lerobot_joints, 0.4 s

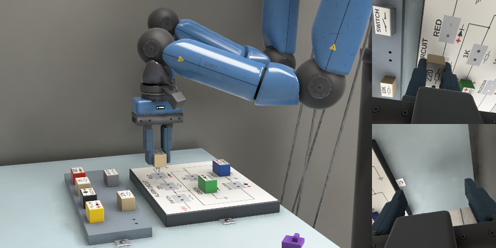R joints -5 -5 122 0 -114 5, 392 -189 919, 5 0 -100, 0 -100 0, 94. L joints -25 8 100 0 -108 -60, 442 48 882, 0 -1 -100, -100 -9 0, 25. Torso joints 733. Camera 632 1139 1197, -22 -95 -22, -97 22 0
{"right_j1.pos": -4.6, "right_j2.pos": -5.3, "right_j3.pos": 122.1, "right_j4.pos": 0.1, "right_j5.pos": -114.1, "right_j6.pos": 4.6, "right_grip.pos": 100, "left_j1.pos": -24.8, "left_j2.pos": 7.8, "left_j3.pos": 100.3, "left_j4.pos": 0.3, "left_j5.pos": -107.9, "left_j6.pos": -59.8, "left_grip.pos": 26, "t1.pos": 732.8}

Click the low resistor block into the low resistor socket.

{"right_j1.pos": -4.7, "right_j2.pos": -5.4, "right_j3.pos": 122.1, "right_j4.pos": 0.0, "right_j5.pos": -114.1, "right_j6.pos": 4.7, "right_grip.pos": 100, "left_j1.pos": -23.0, "left_j2.pos": 3.1, "left_j3.pos": 102.1, "left_j4.pos": 0.1, "left_j5.pos": -105.4, "left_j6.pos": -61.6, "left_grip.pos": 0, "t1.pos": 732.9}
